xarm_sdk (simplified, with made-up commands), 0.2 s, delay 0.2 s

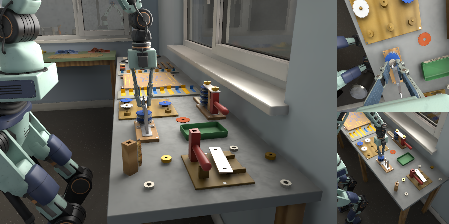R 430 -30 97, 0 0 -100, 100 0 0, 23. Base. Camera 366 -1000 384, 15 93 -33, 99 -16 -1
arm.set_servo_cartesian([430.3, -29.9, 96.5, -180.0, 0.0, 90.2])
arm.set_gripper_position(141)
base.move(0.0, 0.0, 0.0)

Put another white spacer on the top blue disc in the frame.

arm.set_servo_cartesian([430.2, -29.6, 72.6, -180.2, 0.1, 90.2])
arm.set_gripper_position(113)
base.move(0.1, -0.1, 0.0)
